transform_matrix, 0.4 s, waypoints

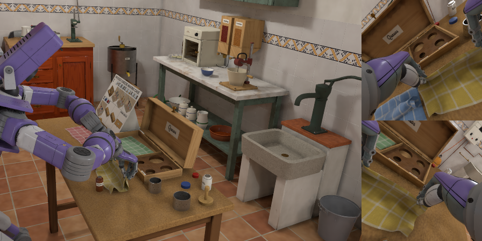R 513 -200 65, 0 0 -100, 100 0 0, 0, tips 16 39 125, 22 50 126, 8 50 126, -13 47 121. L 513 -24 65, -1 0 -100, -100 0 1, 0, tips 15 -41 124, 22 -51 126, 4 -50 125, -13 -47 122. Base. Camera -39 -1528 877, 48 80 -35, 87 -49 8
right matrix: -0.004 1.000 -0.002 0.513 1.000 0.004 0.002 -0.200 0.002 -0.002 -1.000 0.065; gripper: 0.000; thumb: 0.016 0.039 0.125; index: 0.022 0.050 0.126; middle: 0.008 0.050 0.126; ring: -0.013 0.047 0.121
left matrix: 0.002 -1.000 -0.006 0.513 -1.000 -0.002 -0.002 -0.024 0.002 0.006 -1.000 0.065; gripper: 0.000; thumb: 0.015 -0.041 0.124; index: 0.022 -0.051 0.126; middle: 0.004 -0.050 0.125; ring: -0.013 -0.047 0.122
base: 0.000 0.000 0.000

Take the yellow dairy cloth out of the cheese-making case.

right matrix: -0.002 1.000 0.000 0.536 1.000 0.002 0.002 -0.200 0.002 0.000 -1.000 0.040; thumb: 0.019 0.075 0.107; index: 0.019 0.029 0.115; middle: 0.005 0.039 0.119
left matrix: 0.002 -1.000 0.006 0.535 -1.000 -0.002 -0.003 -0.023 0.003 -0.006 -1.000 0.040; thumb: 0.019 -0.073 0.108; index: 0.019 -0.031 0.116; middle: 0.005 -0.041 0.121
